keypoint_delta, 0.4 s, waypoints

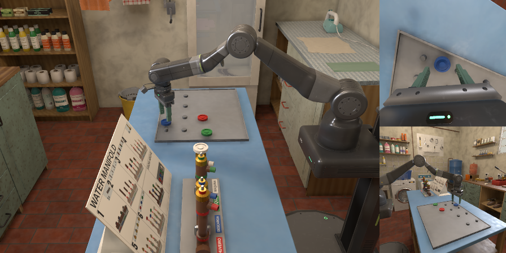R -129 735 1302, 1 100 0, -47 0 88, 66. Base. Camera 791, -1 52 85, 100 3 0

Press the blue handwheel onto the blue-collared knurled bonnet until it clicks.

R500500497500500501500500501 B500500500
